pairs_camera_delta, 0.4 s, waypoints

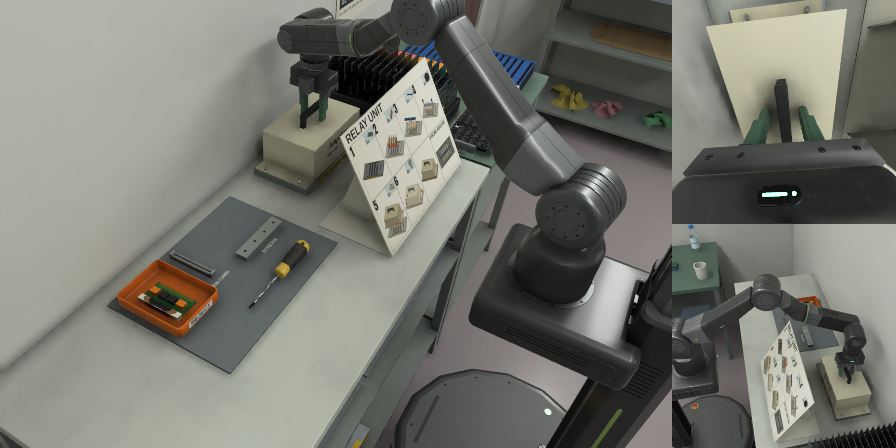R -57 -281 1489, -5 74 67, 86 37 -35, 42. Base. Camera 934, 5 -74 -68

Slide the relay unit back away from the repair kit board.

position x=+10 y=-40 z=-41 rotation rx=-0.1 ry=+0.1 rz=+0.1 grip=+13 | base forward=+0 left=+0 turn_left=+0.0
